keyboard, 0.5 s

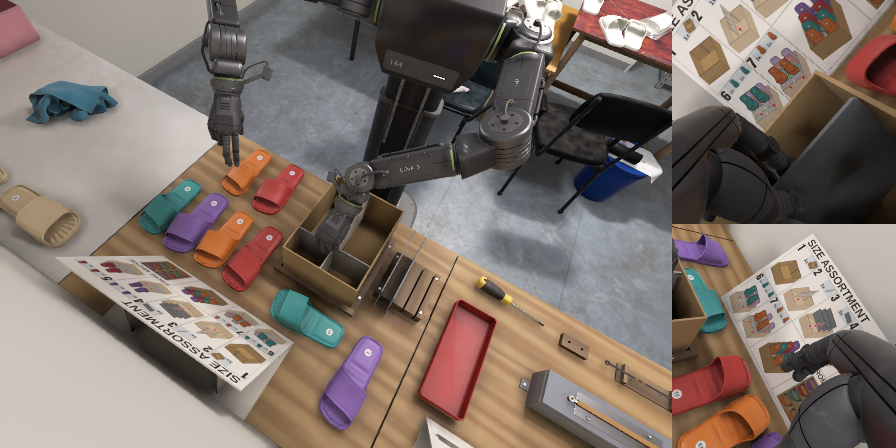R -157 603 546, 0 100 0, -4 0 -100, 81, tips 13 -8 104, 20 86 105, 5 87 105, -8 33 56, -18 33 50. L 57 768 394, 1 99 -11, 61 8 79, 0, tips 11 -32 104, 19 -44 105, 2 -41 105, -8 -36 47, -18 -35 43. Base. Camera 1690, 9 86 51, 99 -11 0

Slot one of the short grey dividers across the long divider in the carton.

L> f4 z4 thumb 2 17 5 index 1 -10 2 middle -4 -11 6
